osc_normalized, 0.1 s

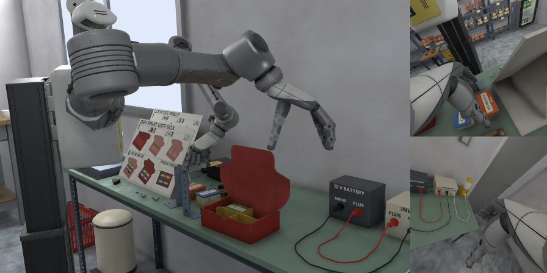R 495 -472 380, 0 0 -100, 94 -34 0, 104, tips 9 -10 133, 25 112 135, 7 113 135, -11 113 131. L 433 286 130, -13 26 -96, 90 43 -1, 67, tips 9 5 134, 16 -108 136, 7 -47 80, -11 -43 71. Base. Camera 61 -1326 613, 24 95 -22, 96 -26 -5

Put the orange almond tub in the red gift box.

[0.000, 0.000, 0.000, 0.000, 0.000, 0.000, -1.00, 0.000, 0.000, 0.000, 0.000, 0.000, 0.000, 0.000, 0.000, 0.000, 0.000, 0.000, 0.000, -0.003, -0.001, -0.016, 0.000, 0.000, 0.000, -0.28, 0.000, 0.000, 0.000, 0.000, 0.000, 0.000, 0.000, 0.000, 0.000, 0.000, 0.000, 0.000, 0.000, 0.000, 0.000]
